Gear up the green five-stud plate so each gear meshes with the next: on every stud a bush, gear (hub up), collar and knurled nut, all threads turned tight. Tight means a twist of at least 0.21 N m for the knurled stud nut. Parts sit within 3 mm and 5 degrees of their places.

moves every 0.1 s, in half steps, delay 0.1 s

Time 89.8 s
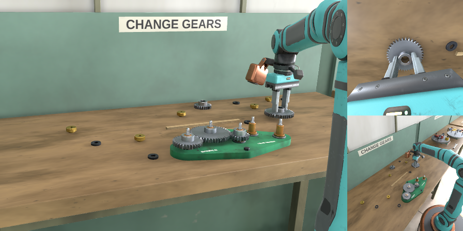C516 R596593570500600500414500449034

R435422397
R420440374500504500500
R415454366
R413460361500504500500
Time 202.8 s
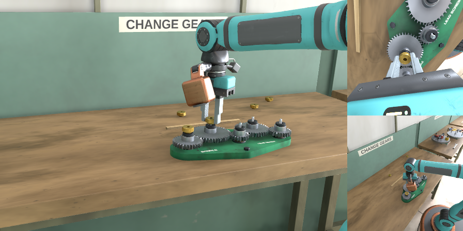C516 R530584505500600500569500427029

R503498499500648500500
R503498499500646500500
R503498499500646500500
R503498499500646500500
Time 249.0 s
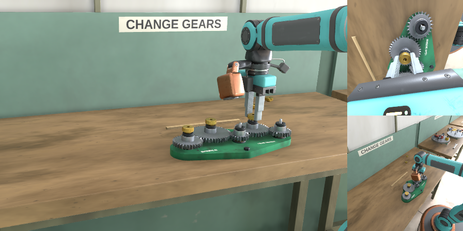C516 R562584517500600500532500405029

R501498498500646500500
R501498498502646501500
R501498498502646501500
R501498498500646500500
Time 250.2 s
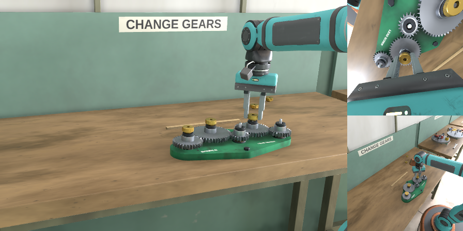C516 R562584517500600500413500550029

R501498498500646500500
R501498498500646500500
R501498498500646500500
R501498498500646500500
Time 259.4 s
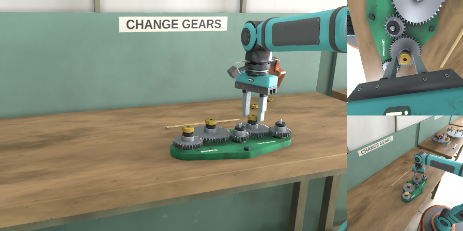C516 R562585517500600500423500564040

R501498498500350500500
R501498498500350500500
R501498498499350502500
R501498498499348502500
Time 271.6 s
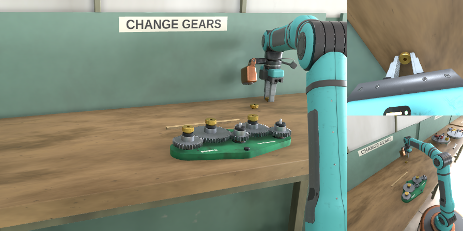C516 R600600626500600500524500403029

R497442480500506500500
R492426456500512500500
R484426414500518500500
R478440380500520500500
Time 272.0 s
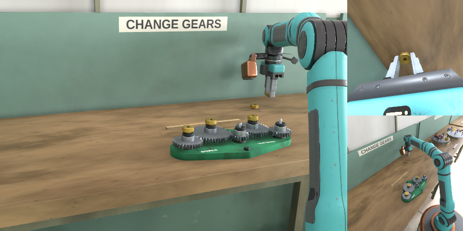C516 R600592622500600500520500402029

R473460354500522500500
R473472343500524500500
R472480341500524500500
R470482340499524502500
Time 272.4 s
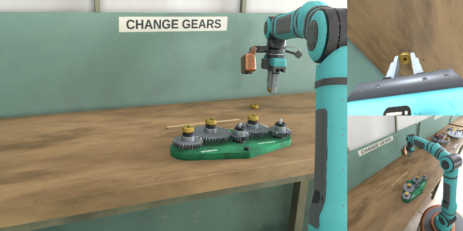C516 R596586603500600500510500400029

R469482338499524502500
R469482338499524502500
R471482338500524500500
R471482338498524499500
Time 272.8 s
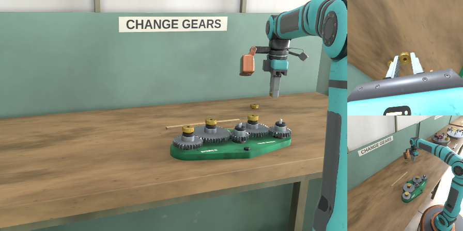C516 R592583578500600501497501400029

R471482338498524499500
R471482338498524499500
R471482338500524500500
R470482340499524502500
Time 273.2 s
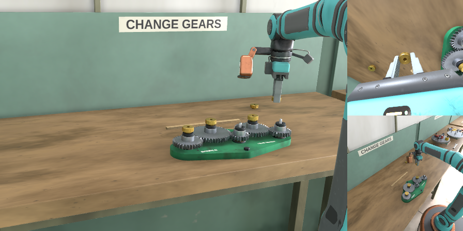C516 R587581550500600500482500402029

R473484345499524502500
R474484352499522502500
R478490371500518500500
R481496394500512500500
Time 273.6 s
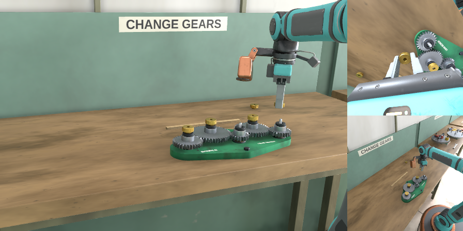C516 R583579528500600500471500404029

R488506427
R492512454
R499510476
R500506489
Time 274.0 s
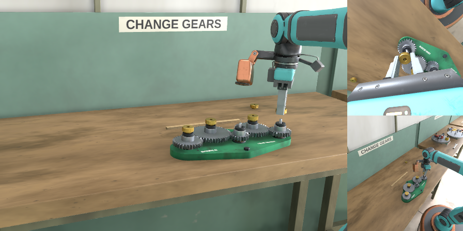C516 R581580514500600500466500406029

hold
hold
R501498498
hold
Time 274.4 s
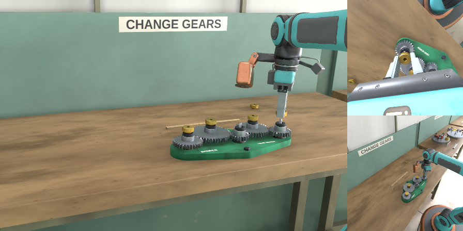C516 R581580513500600500466500406029

hold
hold
hold
R503498499
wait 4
R501502496
R501508496
R501512496
R501512498
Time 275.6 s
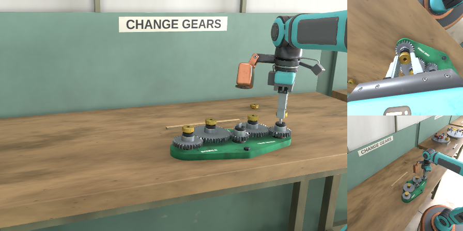C516 R581582513500600500466500406029

R501512498
R501512498
R501510498
R501506498
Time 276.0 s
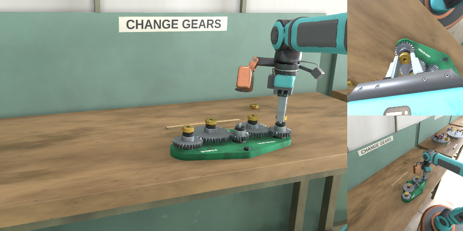C516 R581584513500600500466500406029

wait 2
R501502498500512500500
R501502498500528500500
R501502498500566500500
R501502498500602500500
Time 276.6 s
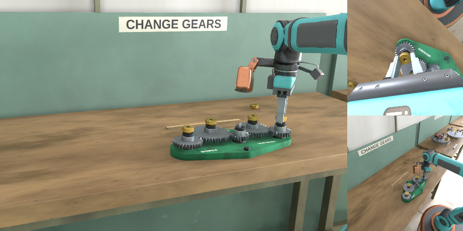C516 R581584513500600500461500408029

R503502499500630500500
R503502499500644500500
R503502499500650500500
R503502499500652500500
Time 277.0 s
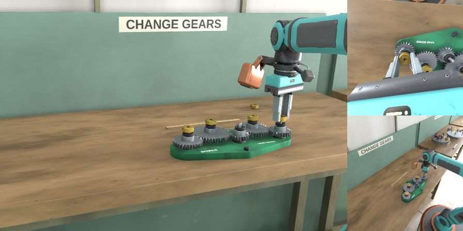C516 R581584513500600500415500448029

R503502497500652500500
R503502497500650500500
R503502497500650500500
R501502496500650500500
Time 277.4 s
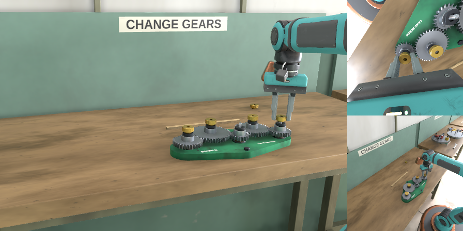C516 R581584513500600500404500527029

R501502496500652500500
R501502496500652500500
R501502496500652500500
R501502496500652500500
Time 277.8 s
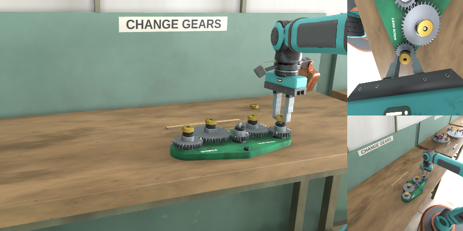C516 R581584513500600500464500593029

R501502496500652500500
R501502496500650500500
R501502496500650500500
R501502496500650500500
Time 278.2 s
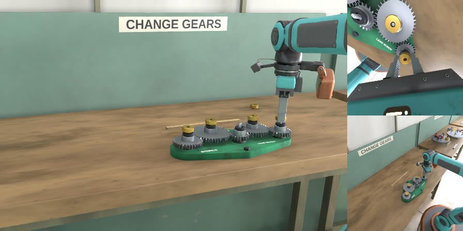C516 R581584513500600500535500594029

R501502496500642500500
R501502498500602500500
R501502498500556500511
R501502498500512500500
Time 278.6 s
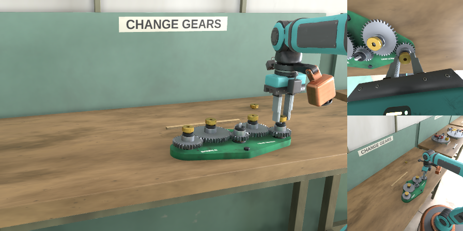C516 R581584513500600500590500544029

R501502498500478500500
R501498498500434500500
R501496498500396500500
R501494498500372500500
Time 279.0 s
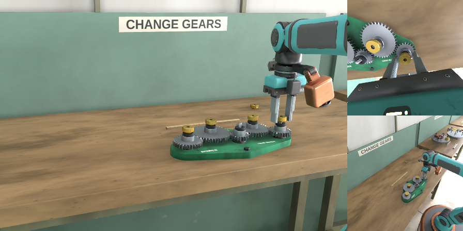C516 R581585513500600500588500548040

R501494498500360500500
R500496500500356500500
R500496500500354500500
R500496500502354501500
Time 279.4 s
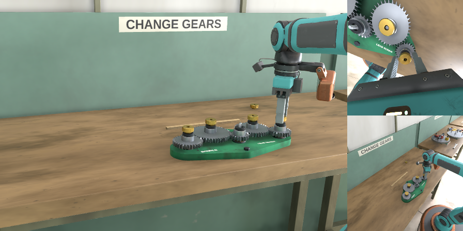C516 R581584513500600499524501597040

R501496498502354501500
R501498498502354501500
R501498496500354500500
R501498498500354500500
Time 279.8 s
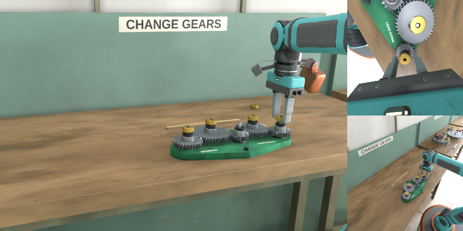C516 R581584513500600500446500584040

R501498498500354500500
R501498498502354501500
R501498498502354501500
R501498498500354500500
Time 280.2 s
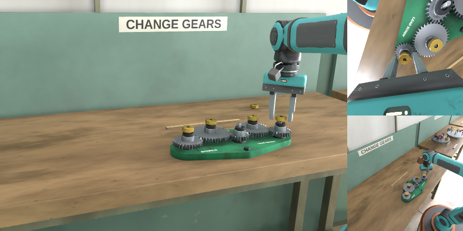C516 R581584513501600500404501529040

R501498498500354500500
R503498499500354500500
R503498499499354502500
R501498496499354502500
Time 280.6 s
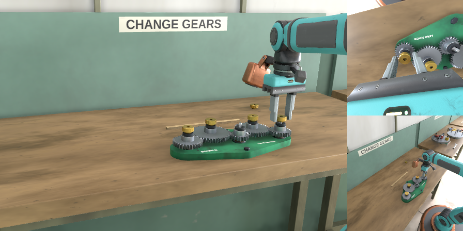C516 R581584513501600500418501443040

R501498498500354500500
R501498498500354500500
R501498498500354500500
R501498498498354499500
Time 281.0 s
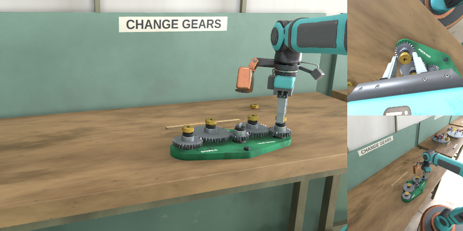C516 R581584513500600501475501403040

R501498498498354499500
R501498498500354500500
R501498498500354500500
R501498498500354500500
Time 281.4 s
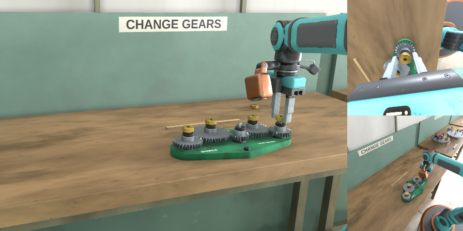C516 R581584513500600500552500415040

R501498498500354500500
R501498498500378500500
R501498498500422500500
hold
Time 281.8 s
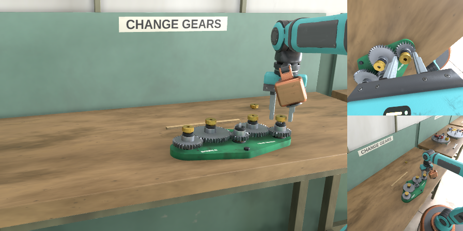C516 R581584513499600500599501483040

hold
hold
hold
hold
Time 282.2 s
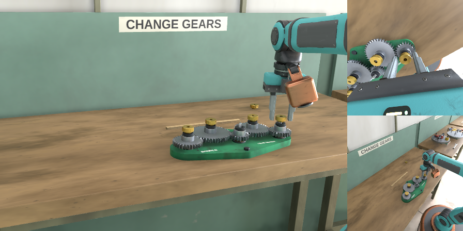C516 R581584513500600500600500493040

R503498499500510500460
R501498498500526500500
R501498498500564500500
R501498498500600500500
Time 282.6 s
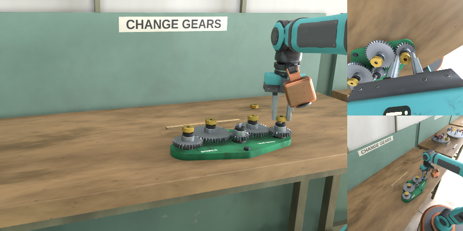C516 R581584513500600500599500485029

R501498498500628500500
R501498498500640500500
R501498498500644500500
R501498498500646500500
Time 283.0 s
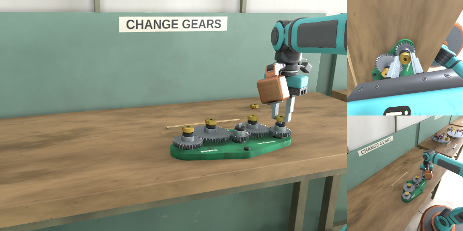C516 R581584513500600500567500426029

R501498498500646500500
R501498498500646500500
R501498498500646500500
R501498498500646500500
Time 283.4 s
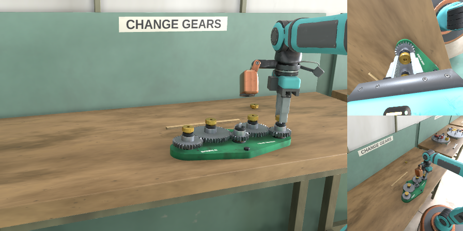C516 R581584513500600500484500401029

R501498498500646500500
R501498498500646500500
R501498498500646500500
R501498498500646500500
